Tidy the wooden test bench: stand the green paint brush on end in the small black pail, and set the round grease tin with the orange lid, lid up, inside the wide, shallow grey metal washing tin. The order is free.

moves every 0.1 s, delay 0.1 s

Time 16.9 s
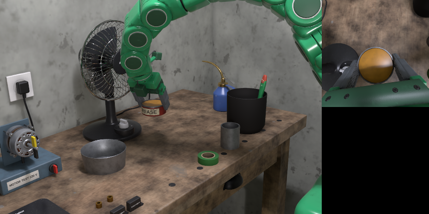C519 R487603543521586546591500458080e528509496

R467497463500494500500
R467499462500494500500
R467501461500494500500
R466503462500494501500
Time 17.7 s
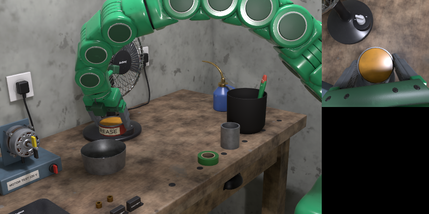C519 R457607512513586548597499474080e509519470

R489509487
R495505495500499500500
hold
hold
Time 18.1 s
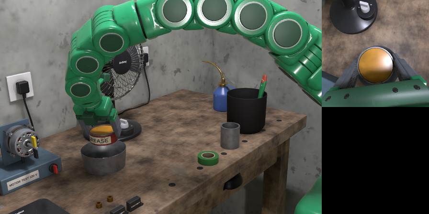C519 R454609508512586549597500476080e506522468

hold
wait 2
R497503501
R494508501
R494515501
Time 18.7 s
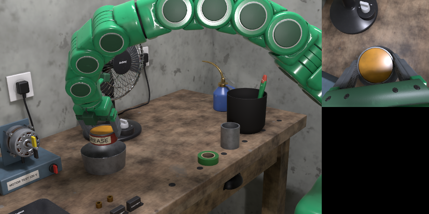C519 R454610509512586549597500476080e505523468

R495521501
R497523500
R499522499
R501520500
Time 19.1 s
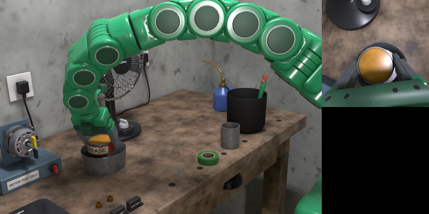C519 R452618509512586549597500476080e502528468

R501518500
R501513500
R500509500500500501510
R500504500500500501505
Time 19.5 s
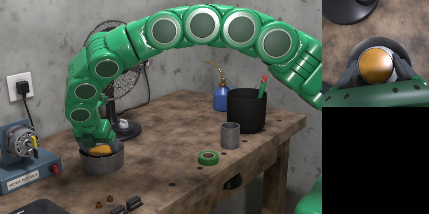C519 R452627509512586549597500476082e501533468

hold
R500500500
R500499500
hold
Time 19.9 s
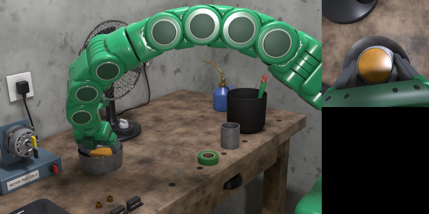C519 R452627509512586549597500476085e501533468

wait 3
R499495498
R499489495
R498480491
R498470487500500500503
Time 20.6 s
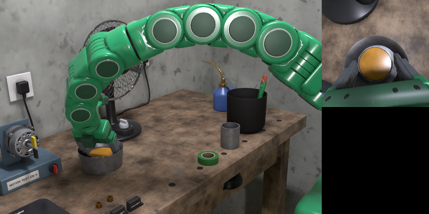C519 R451624508511587549597501476085e502530467

R501462483
R504457482500500499506
R509456483
R515458485
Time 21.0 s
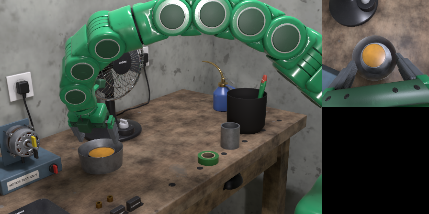C519 R452607500511587549597500477094e507520461

R514468489
R510482494
R506491497
hold
